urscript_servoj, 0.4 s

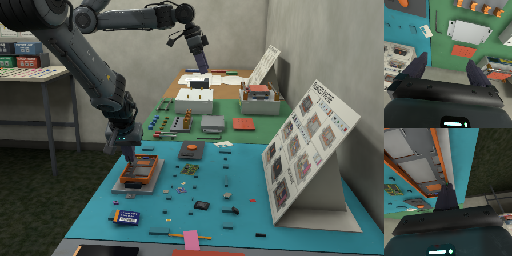R joints -8 52 -73 105 -11 -24 -2, 74 -132 53, 0 49 -87, -100 0 0, 3. L joints -41 -3 3 139 -7 -79 2, 276 248 260, 34 0 -94, 0 100 0, 94. Torso joints 746. Base. Camera 324 -1087 458, -7 95 -31, 100 7 1
servoj([-0.1370, 0.9077, -1.2749, 1.8358, -0.1914, -0.4111, -0.0364]) # right
rq_move(248) # right
servoj([-0.7076, -0.0559, 0.0577, 2.4343, -0.1220, -1.3731, 0.0398]) # left
rq_move(0) # left
set_torso([0.746])
set_base([0.000, 0.000, 0.0000])

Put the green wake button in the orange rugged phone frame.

servoj([-0.1402, 0.9034, -1.2730, 1.8139, -0.1828, -0.3816, -0.0390]) # right
rq_move(247) # right
servoj([-0.7073, -0.0603, 0.0598, 2.4343, -0.1230, -1.3736, 0.0362]) # left
